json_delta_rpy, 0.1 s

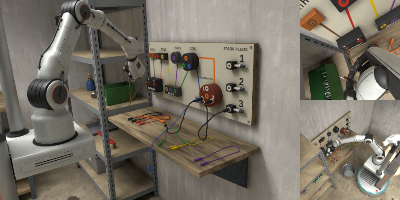R 650 490 1032, -11 89 -44, 67 -27 -70, 0, tips 24 53 154, 27 78 157, 9 64 89, -15 61 79, -32 59 71. Base. Camera -118 -1049 1315, 49 83 -26, 85 -52 -7

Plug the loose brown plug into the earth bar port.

{"arm": {"position": {"x": 4.5, "y": 0.1, "z": 7.2}, "rotation": {"roll": 0.7, "pitch": 2.3, "yaw": -3.3}}}
